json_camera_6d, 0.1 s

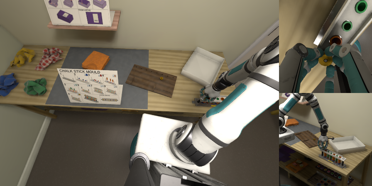R 492 29 854, 1 43 90, -44 81 -39, 29, tips 0 -20 145, 16 -11 146, 19 11 146, -5 25 146, -18 -12 146. Base. Head 12 64. Camera 895, 0 -44 -90
{"arm": {"position": [0.492, 0.029, 0.854], "rotation": [0.900, 0.391, -0.192, -0.435, 0.813, -0.387], "gripper": 0.029, "thumb": [0.000, -0.020, 0.145], "index": [0.016, -0.011, 0.146], "middle": [0.019, 0.011, 0.146], "ring": [-0.005, 0.025, 0.146], "little": [-0.018, -0.012, 0.146]}, "base": [0.000, 0.000, 0.000], "head": [0.208, 1.118]}

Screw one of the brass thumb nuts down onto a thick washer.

{"arm": {"position": [0.487, 0.023, 0.844], "rotation": [0.913, 0.366, -0.180, -0.408, 0.824, -0.393], "gripper": 0.039, "thumb": [0.000, -0.026, 0.145], "index": [0.026, -0.009, 0.146], "middle": [0.018, 0.020, 0.146], "ring": [-0.013, 0.023, 0.147], "little": [-0.024, -0.009, 0.146]}, "base": [0.000, 0.000, 0.000], "head": [0.207, 1.118]}
